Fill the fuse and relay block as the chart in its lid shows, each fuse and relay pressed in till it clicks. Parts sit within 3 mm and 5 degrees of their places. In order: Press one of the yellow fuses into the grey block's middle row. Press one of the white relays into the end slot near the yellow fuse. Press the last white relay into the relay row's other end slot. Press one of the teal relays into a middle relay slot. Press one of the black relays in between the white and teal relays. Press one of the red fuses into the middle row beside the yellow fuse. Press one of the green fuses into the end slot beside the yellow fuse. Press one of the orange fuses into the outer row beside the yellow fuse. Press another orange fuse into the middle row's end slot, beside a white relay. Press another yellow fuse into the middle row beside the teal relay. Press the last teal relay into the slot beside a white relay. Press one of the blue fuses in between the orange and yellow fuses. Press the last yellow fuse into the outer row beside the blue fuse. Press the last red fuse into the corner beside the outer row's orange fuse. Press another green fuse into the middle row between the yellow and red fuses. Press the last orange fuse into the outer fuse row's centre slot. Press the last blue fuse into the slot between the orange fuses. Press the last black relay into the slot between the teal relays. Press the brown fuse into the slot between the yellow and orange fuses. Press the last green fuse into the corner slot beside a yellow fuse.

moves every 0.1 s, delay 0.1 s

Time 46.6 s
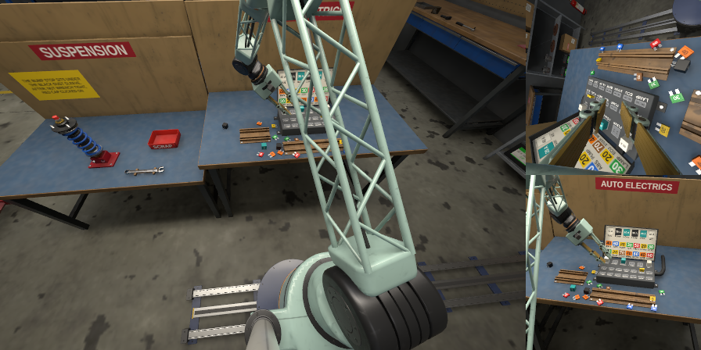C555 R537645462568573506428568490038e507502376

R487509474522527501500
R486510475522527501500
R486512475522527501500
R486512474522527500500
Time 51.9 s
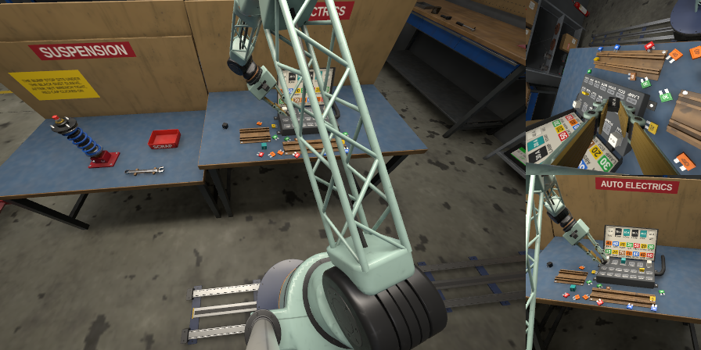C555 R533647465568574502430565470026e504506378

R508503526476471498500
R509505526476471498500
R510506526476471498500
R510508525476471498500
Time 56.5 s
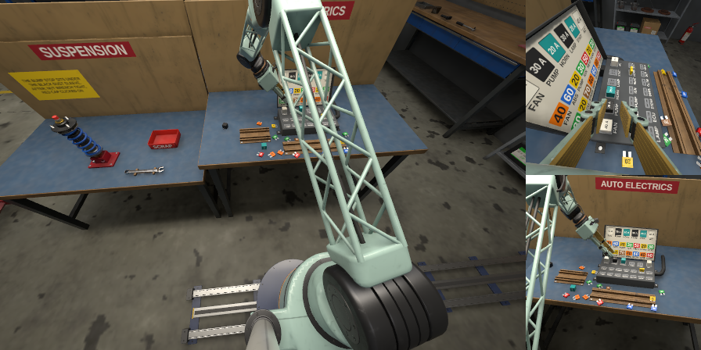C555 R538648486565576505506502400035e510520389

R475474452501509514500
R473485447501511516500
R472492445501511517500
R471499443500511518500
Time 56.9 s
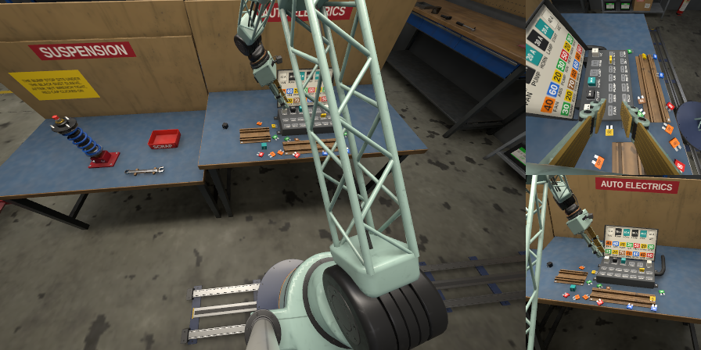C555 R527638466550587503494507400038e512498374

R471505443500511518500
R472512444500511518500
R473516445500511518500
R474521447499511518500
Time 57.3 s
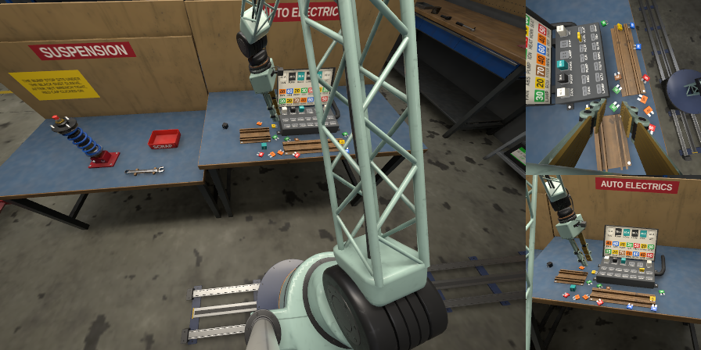C555 R515641442529596502479508403038e515481360

R475525448499510518500
R476532452499509517500
R479537456500508515500
R483543464500507512500
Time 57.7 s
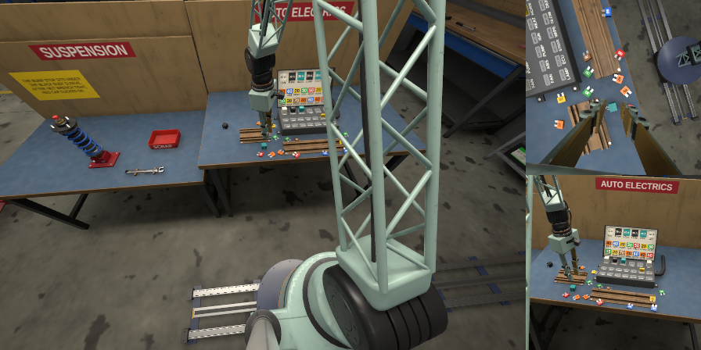C555 R504653422508600502464505407038e518474353

R488545473499505510500
R493540484499503507500
R497531492499502504500
R499516496
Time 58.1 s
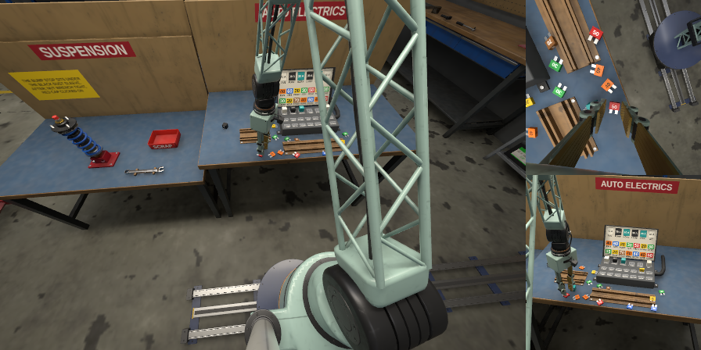C555 R499670412497600503458502409038e517479358

R500506499
hold
hold
R500505500
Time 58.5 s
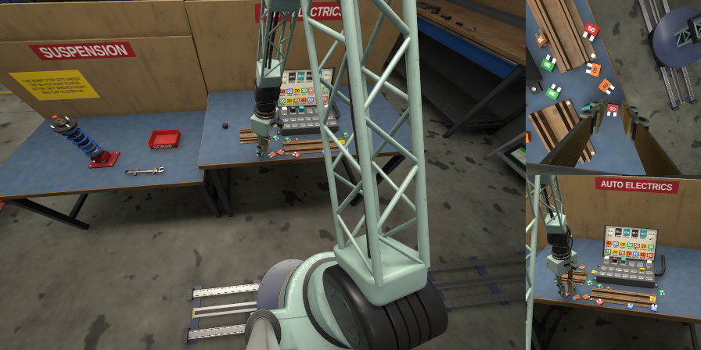C555 R499673411496600503458501409038e517481361

R500509500
R500511501
R500508501
R500504500
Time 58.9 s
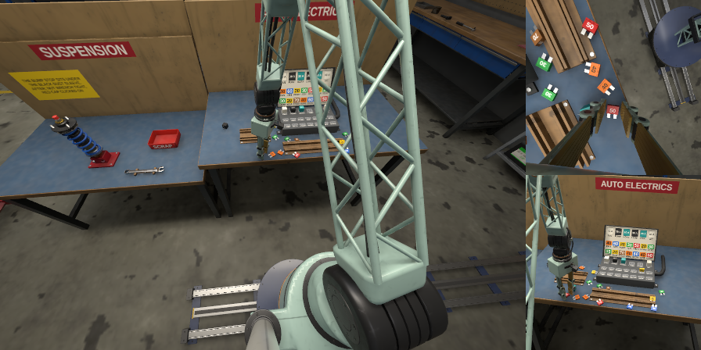C555 R499676411496600502458500409038e516484363

hold
hold
R500501500500500501480
hold
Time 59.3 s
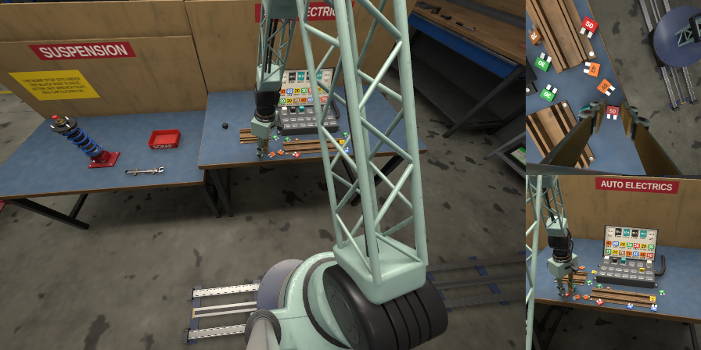C555 R499677411496600502458500409038e516484363

R500500500500500500500
hold
hold
hold
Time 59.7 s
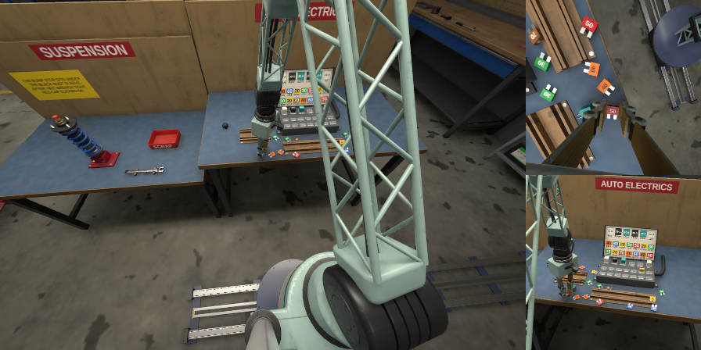C555 R499677411496600502458500409028e516484363

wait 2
R500497500
R500492500
R500482501501501501500
R501471502502503502500
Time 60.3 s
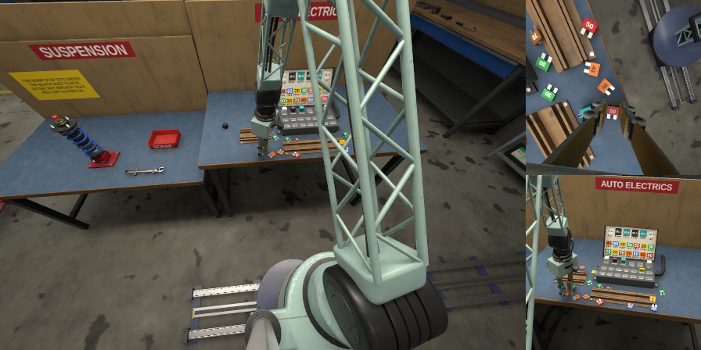C555 R499675411496600502458500409028e516483362

R505458504503508503500
R509449507502514505500
R515445510499523508500
R520447515496530512500
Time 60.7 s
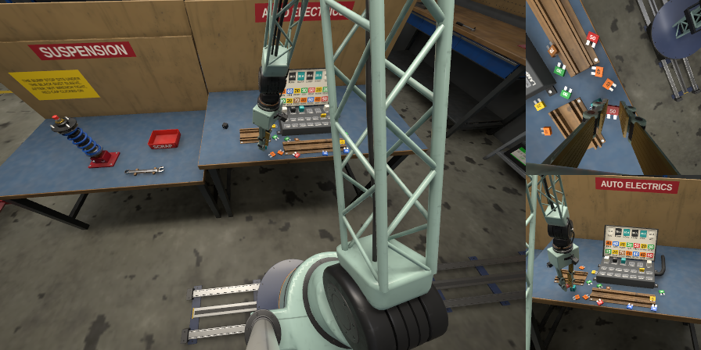C555 R501659413492599507447502415028e523472351

R523454518494534515500
R523461519493535516500
R523470518491535517500
R523475518491534518500
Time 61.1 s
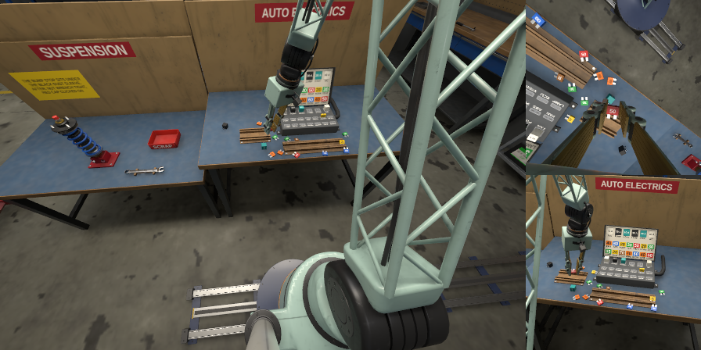C555 R510639419477597508415484449028e538462342

R523479518490532519500
R522481517491531520500
R522485517490530521500
R521487517490529521500
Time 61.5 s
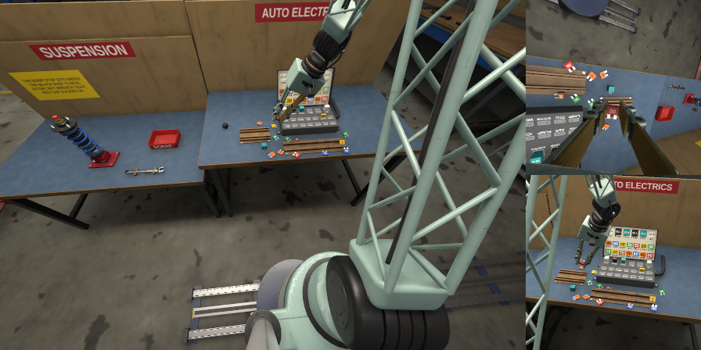C555 R520629426457589511410457497028e553462342

R521489517490528522500
R521490516491528522500
R522492517491527523500
R522493516491526523500
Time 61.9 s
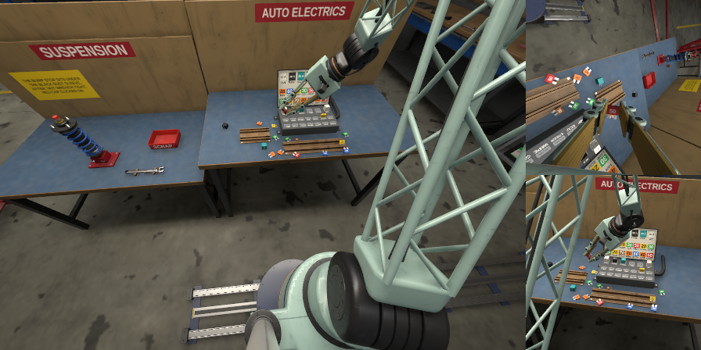C555 R529623433438575521434435539028e567466345

R522495517491525523500
R521496516491525524500
R522497517491525524500
R522498517492525524500
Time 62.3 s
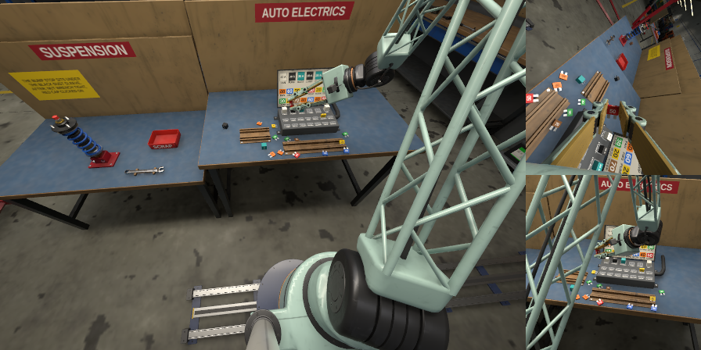C555 R538620440427557537477428566028e581472349

R522500516492524524500
R522502517493524524500
R523503517494523523500
R524504518494523523500
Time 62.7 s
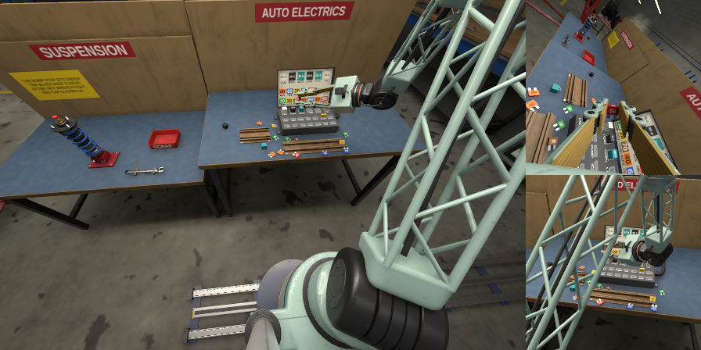C555 R547620447427537558526438574028e591480355

R525507518495524523500
R525510519496524523500
R526512519497524522500
R527516520497524521500
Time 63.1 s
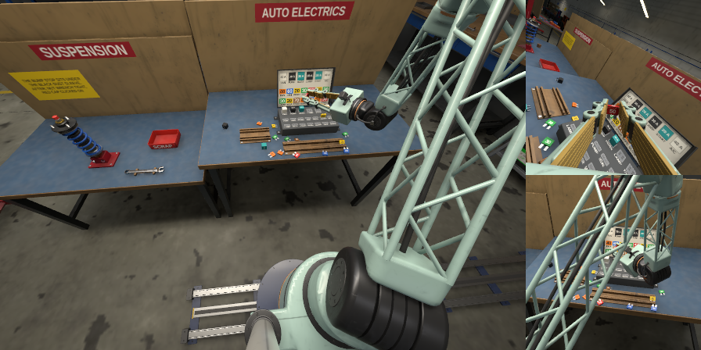C555 R558622455441521578567459562028e597490363

R527522521498525519500
R528528521500525518500
R528538521501525515500
R527547520501523513500
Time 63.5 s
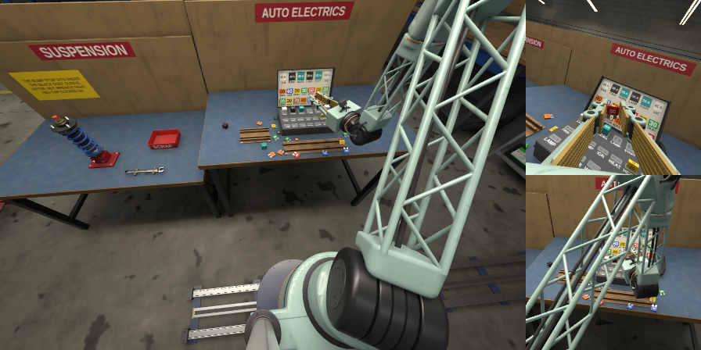C555 R570630463465510593592484536028e597504376

R520553516501519510500
R513552510500514506500
R506545505499508503500
R501534502498504501500
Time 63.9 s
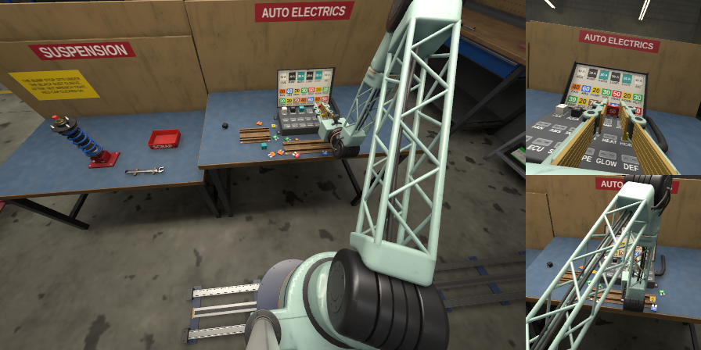C555 R580650470488505599599498512028e592528392

R499519501
R498506500498501500500
R499501500
hold
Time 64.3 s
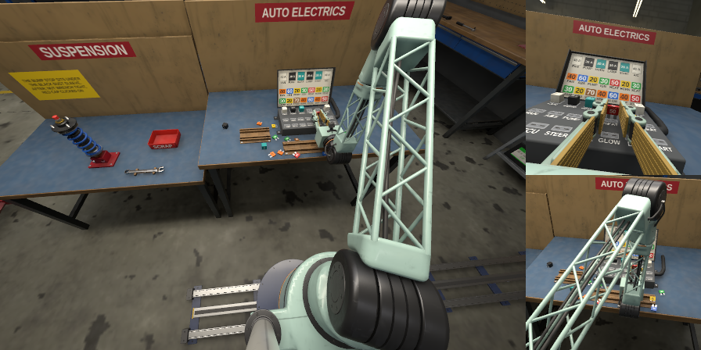C555 R581660470492506599600500508028e590537396

hold
hold
R500502500
R500504501
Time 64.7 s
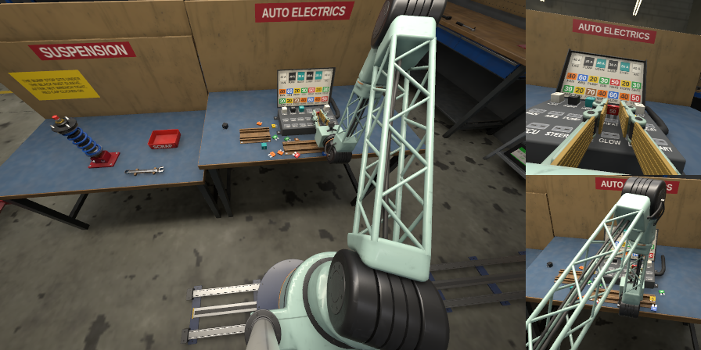C555 R580660471492507599600500508028e590536396

R500505501
R500504500
R500505500
R500506501
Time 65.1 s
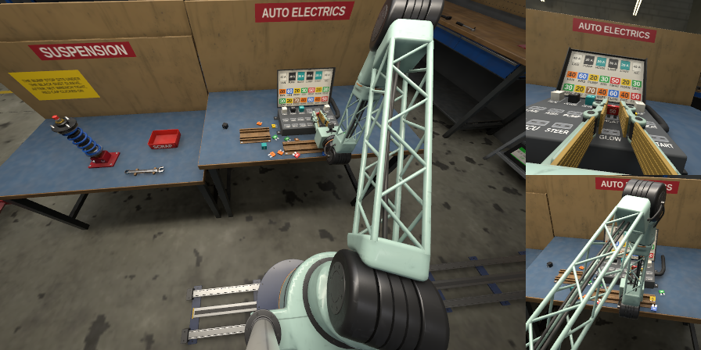C555 R580661471492507599600500508028e590538397

hold
hold
hold
R500505501499500500500
R500508501
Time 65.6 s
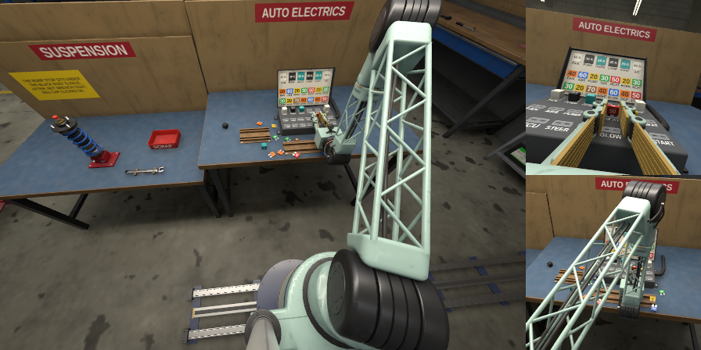C555 R580662471492507599600500508028e590539397

R500512501498500500500
R500515501497500500500
R500513501
R500512501
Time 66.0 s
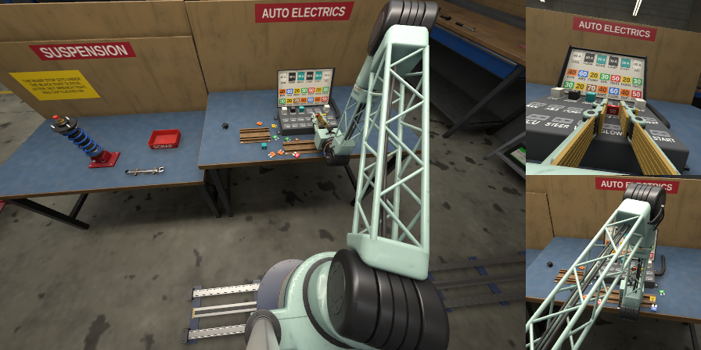C555 R581664471492506599600500508028e591541398

R500507501498500500500
R500501501498500500500
R500500501499500500500
hold
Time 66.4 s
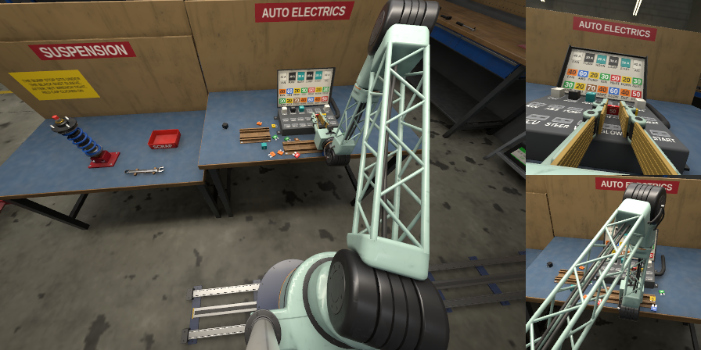C555 R580664471492507599600500508028e591541398

R500500500
hold
R500500500500500500510
R500500500500500500505
hold
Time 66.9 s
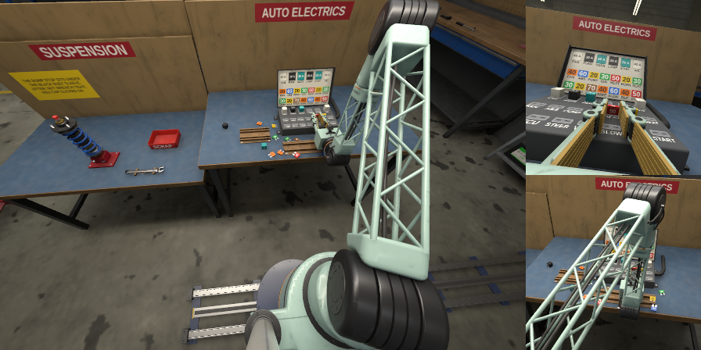C555 R580664471492507599600500508028e591541398

hold
hold
hold
hold
R501498495
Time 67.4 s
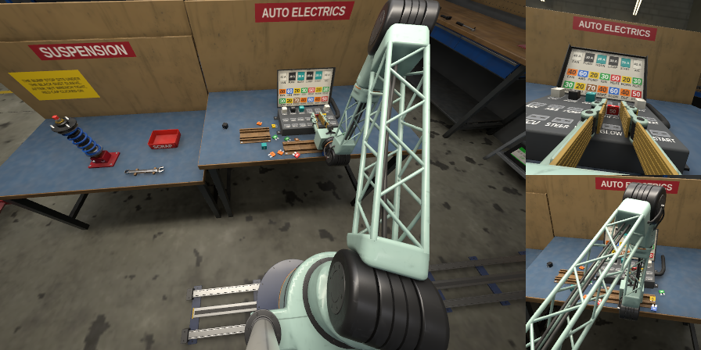C555 R580664471492507599600500508033e591541398

R501494490
R501484490
R501474494501499501500
R503460496502497504500
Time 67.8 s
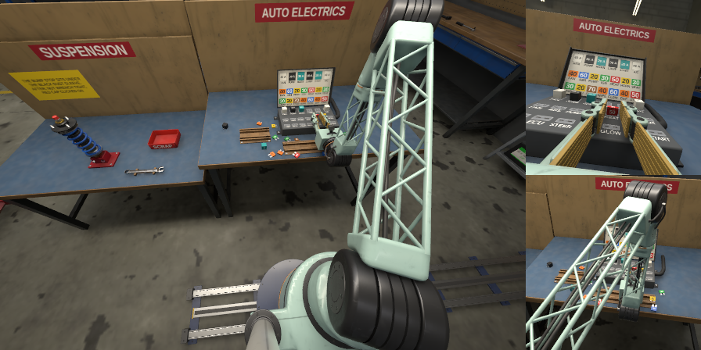C555 R581661467492507599600500508033e591538396

R506451495501494508505
R510445494500490514500
R514445493498485519500
R517454493496480519500
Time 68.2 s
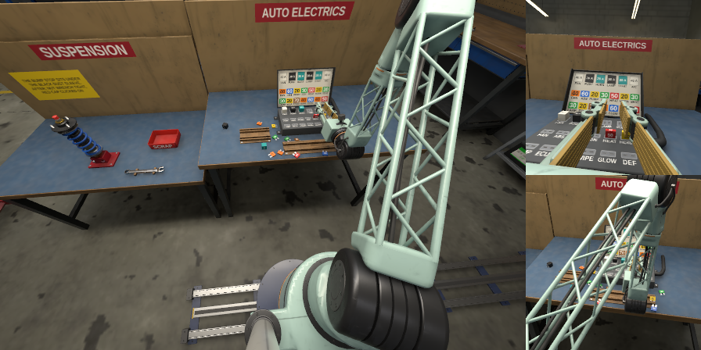C555 R583641466485504599598512515033e598520386

R519463493494478517500
R520474494491477513500
R519481493488477508500
R520487493486478503500
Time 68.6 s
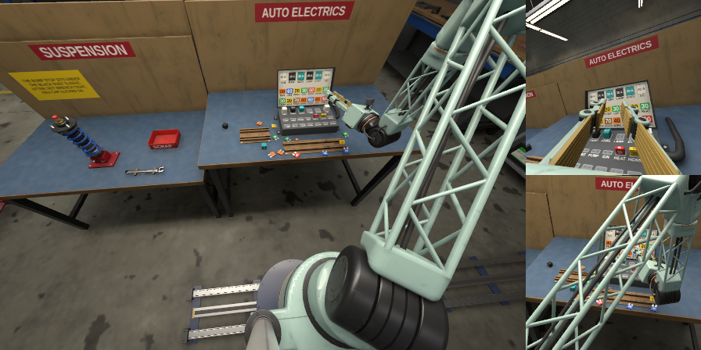C555 R590625463457505590584538538038e615505367

R519492495485479498500
R519496496484482493500
R518500496483485490500
R516501496483488487500
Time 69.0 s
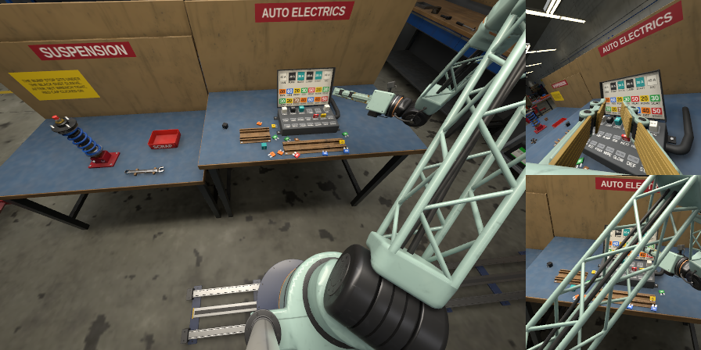C555 R598621460433522571571547552038e623498356

R515504497483491485500
R514505496483493483500
R514507497484494482500
R514510497484496481500
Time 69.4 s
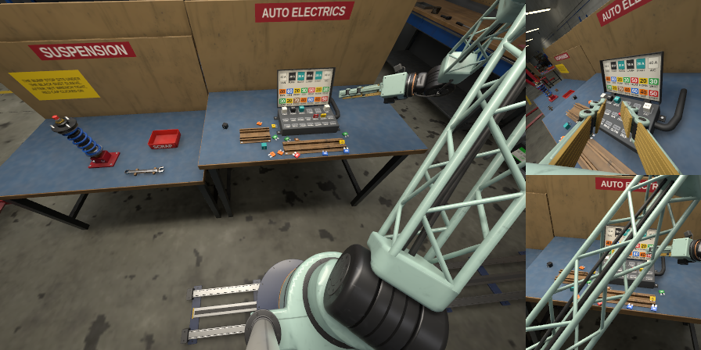C555 R605623458430550551572547552038e619491352

R514513497484498480500
R513514497485499479500
R513517498486499479500
R514521498487500478500
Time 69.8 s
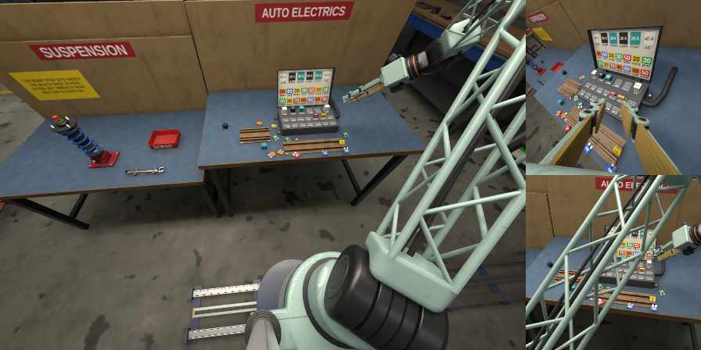C555 R611628457445577533580538546038e611486352

R515525497488501477500
R514531497489502477500
R514538497489502477500
R514549497490501478500
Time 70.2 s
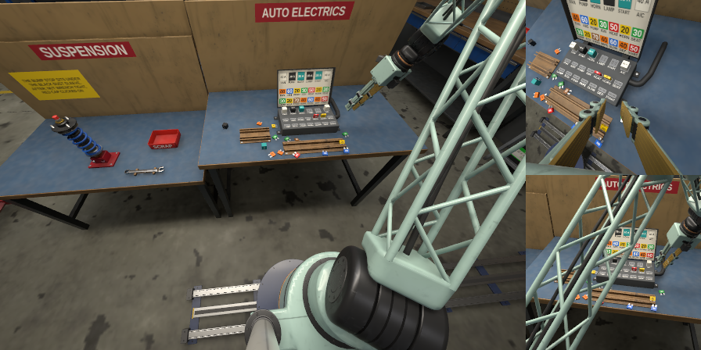C555 R619638456471594519589520540038e602486357

R512555497491500480500
R508557497493500485500
R504554498495500491500
R501544498496500495500
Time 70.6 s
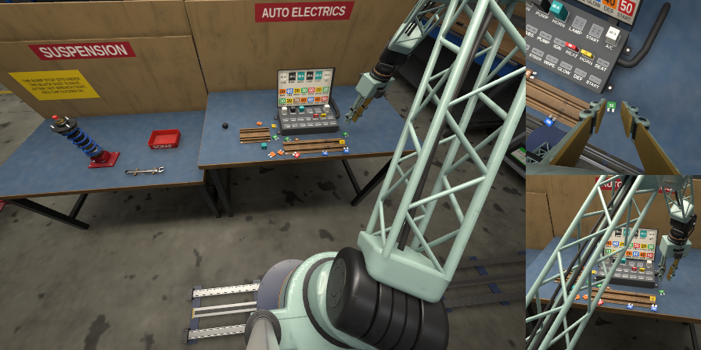C555 R625659455495600507592502538038e597495368

R500533498497500497500
R499517498
hold
hold
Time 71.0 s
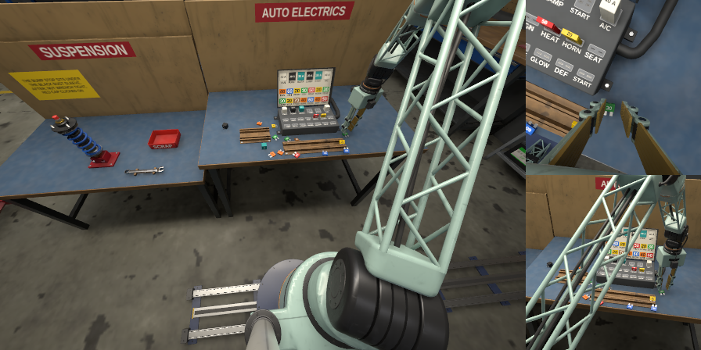C555 R625673455499600502593500538038e597504375

hold
hold
hold
R496500497
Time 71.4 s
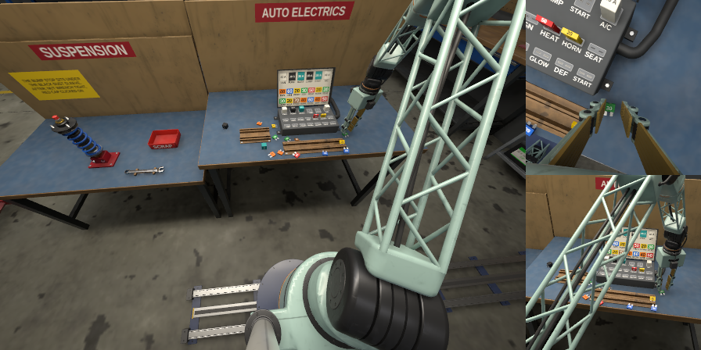C555 R625673455500600502593499538038e596504376

R493500495500501500500
R495500495
hold
hold
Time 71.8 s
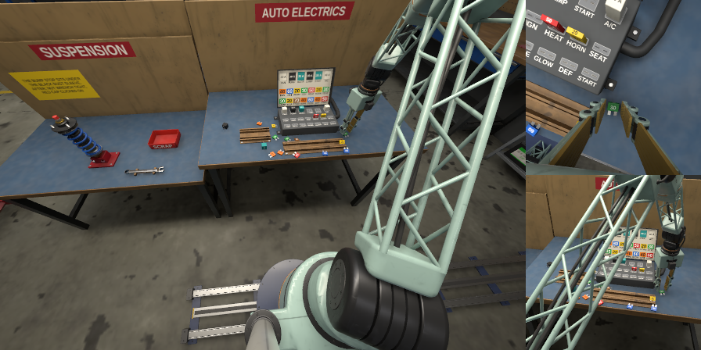C555 R623673453500600503593499537038e595503375

hold
R500504501
R500509501
R500511501
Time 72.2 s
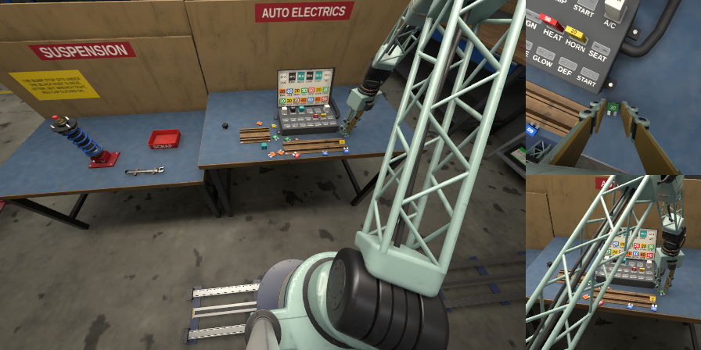C555 R624674454500600502593499537038e596503375

R500508500
hold
hold
R500500500500500500483
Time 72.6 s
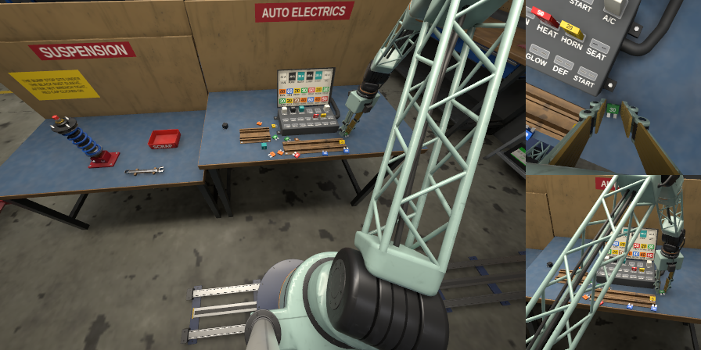C555 R624677454500600502593500537038e596505377

hold
hold
hold
hold
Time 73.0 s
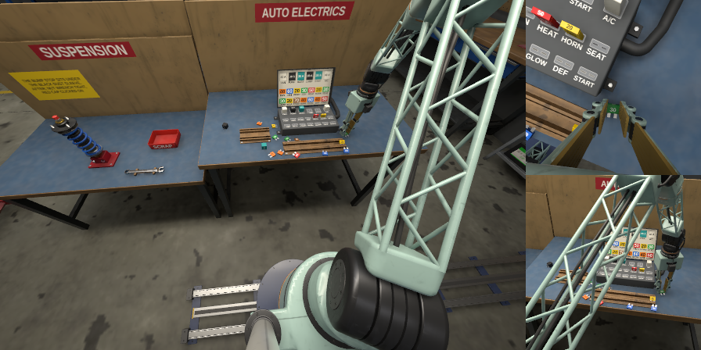C555 R624677454500600502593500537029e596505377

hold
R499500500500500500492
hold
R500500500
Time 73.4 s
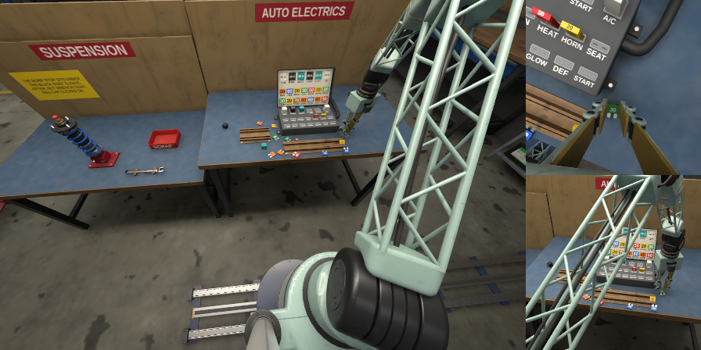C555 R623677454500600502593500537028e596505377

hold
hold
R500497500
R501494499
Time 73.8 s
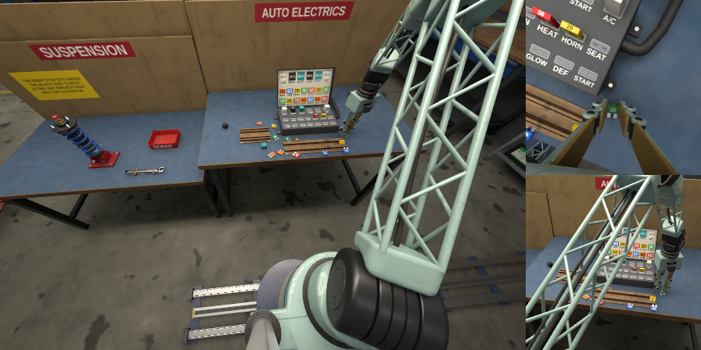C555 R623677454500600502593500537028e596505377

R509495497
R516500495
R513504496500500501500
R505505499
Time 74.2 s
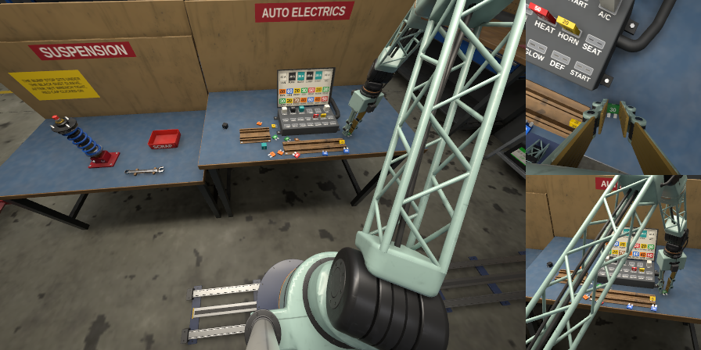C555 R627676452499600502593500537028e598504375

hold
R499502500
hold
hold
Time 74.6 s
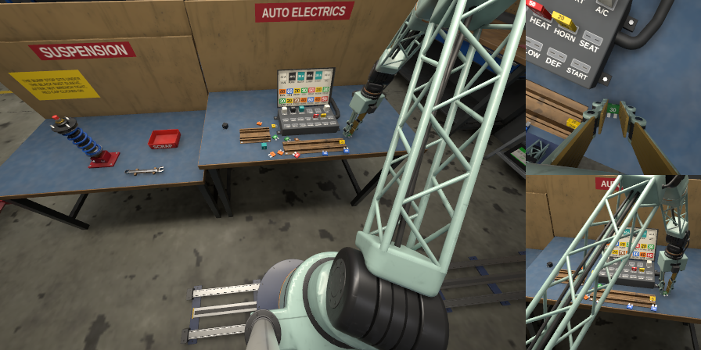C555 R628677452499600502593500537028e599505376

hold
R500500500500500500510
R500500500500500500509
hold
hold
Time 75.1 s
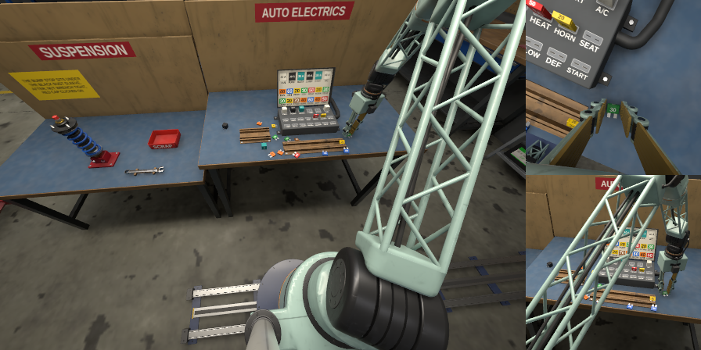C555 R628677452499600502593500537038e599505376

R500499501498500500500
R499498501495500498500
R499498502493500497500
R499499502493500497500
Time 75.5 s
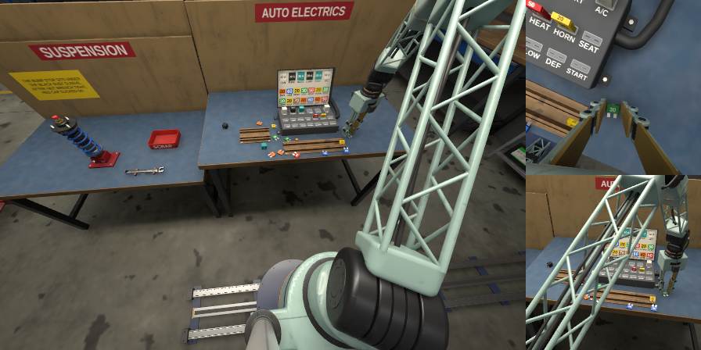C555 R628676452500600499593500537037e598506377

R499500502493500497500
R499502502492500496500
R499501502494500497500
R500501501497500498500
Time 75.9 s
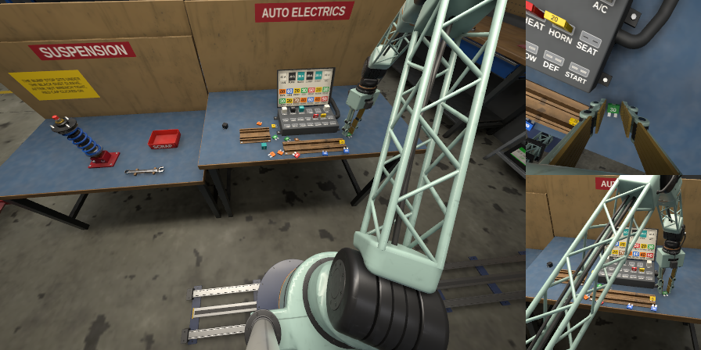C555 R627676453504599489593500537037e595511381

hold
hold
hold
hold
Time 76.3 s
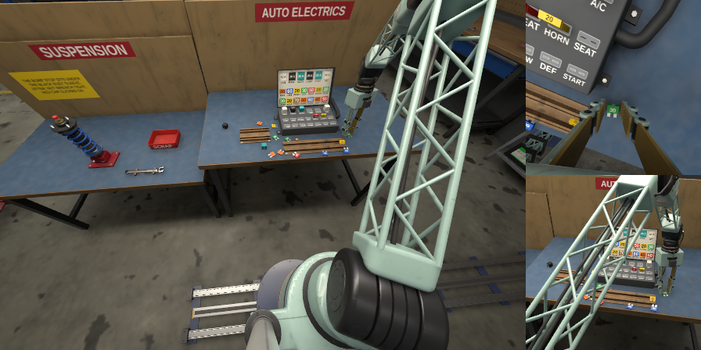C555 R627676453506599486593500537037e594513383

R500500500500500500481
hold
hold
hold
hold
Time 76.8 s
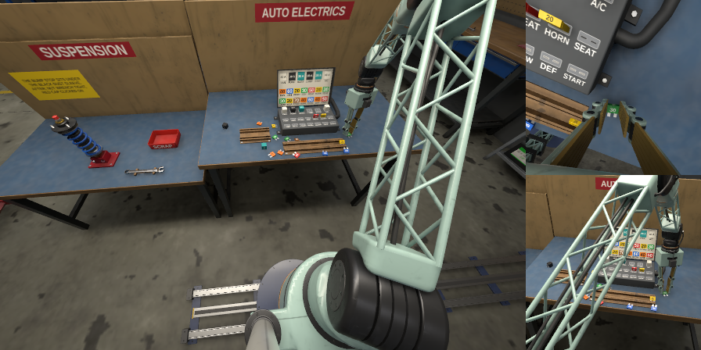C555 R627676453506599486593500537028e594513382

hold
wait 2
R500496500
R500491500
R499482500501500501500
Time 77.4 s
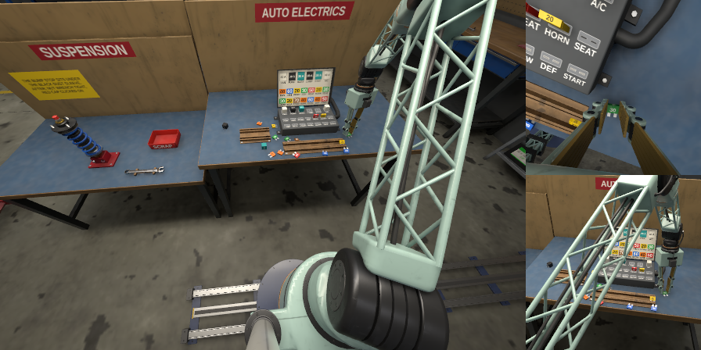C555 R627676453506599486593500537028e594513382

R498474501503500504500
R495465503505501511500
R493463505506501518500
R492469506508501523500
